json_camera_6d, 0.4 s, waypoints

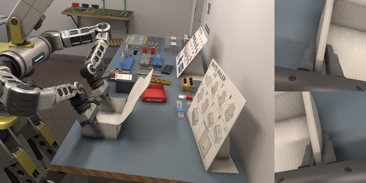R -151 168 1150, 48 82 30, -15 42 -90, 9. L -119 73 1347, 52 81 27, -15 40 -91, 19. Base. Camera 677, 7 -90 -43
{"right": {"position": [-0.151, 0.168, 1.150], "rotation": [0.862, -0.391, -0.323, -0.147, 0.417, -0.897], "gripper": 0.009}, "left": {"position": [-0.119, 0.073, 1.347], "rotation": [0.843, -0.428, -0.326, -0.149, 0.396, -0.906], "gripper": 0.019}, "base": [0.000, 0.000, 0.000]}

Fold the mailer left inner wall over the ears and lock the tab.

{"right": {"position": [-0.150, 0.175, 1.151], "rotation": [0.855, -0.405, -0.322, -0.142, 0.415, -0.899], "gripper": 0.000}, "left": {"position": [-0.118, 0.088, 1.359], "rotation": [0.853, -0.409, -0.324, -0.143, 0.413, -0.899], "gripper": 0.013}, "base": [0.000, 0.000, 0.000]}
